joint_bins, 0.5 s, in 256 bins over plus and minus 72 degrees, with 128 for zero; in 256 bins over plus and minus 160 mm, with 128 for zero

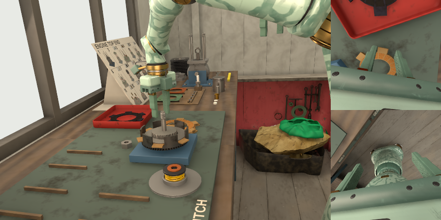R joints 144 25 -98 113 -87 103 -128, 407 -64 1023, 0 0 -100, 0 -100 0, 110. L joints -45 138 36 91 133 -70 51, 572 332 811, 0 1 -100, 1 -100 -1, 40. Torso joints 184. Base. Camera -60 895 1081, 70 -65 -30, -69 -72 -7

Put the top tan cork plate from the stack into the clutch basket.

128 128 128 128 128 128 128 255 127 128 128 127 127 129 127 93 128 128 128 128
